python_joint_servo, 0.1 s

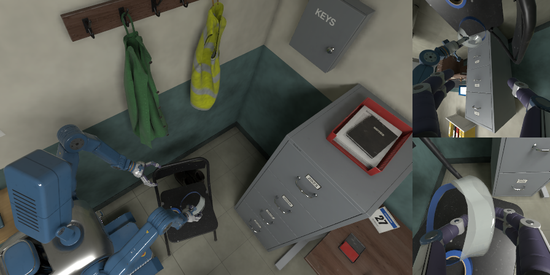R joints 103 -12 90 5 31 94, 657 -134 615, 67 7 -74, 7 -100 -2, 39, tips 0 -28 145, 12 28 147, -12 28 147. L joints 152 15 135 -56 37 -88, 533 123 894, 62 -56 -55, 70 71 5, 96, tips 0 57 145, 12 -56 147, -12 -56 147. Torso joints 595. Camera 337 -411 2255, 38 36 -85, 79 -60 9
right.servo_j([1.801, -0.217, 1.572, 0.088, 0.534, 1.648])
right.gripper.move(0.039)
right.move_thumb(0.000, -0.028, 0.145)
right.move_index(0.012, 0.028, 0.147)
right.move_middle(-0.012, 0.028, 0.147)
left.servo_j([2.653, 0.257, 2.352, -0.972, 0.651, -1.528])
left.gripper.move(0.096)
left.move_thumb(0.000, 0.057, 0.145)
left.move_index(0.012, -0.056, 0.147)
left.move_middle(-0.012, -0.056, 0.147)
torso.move(0.595)

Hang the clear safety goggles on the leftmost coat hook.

right.servo_j([1.813, -0.214, 1.601, 0.019, 0.619, 1.557])
right.gripper.move(0.024)
right.move_thumb(0.000, -0.012, 0.140)
right.move_index(0.012, 0.014, 0.143)
right.move_middle(-0.012, 0.015, 0.143)
left.move_index(0.012, -0.056, 0.146)
left.move_middle(-0.012, -0.056, 0.146)
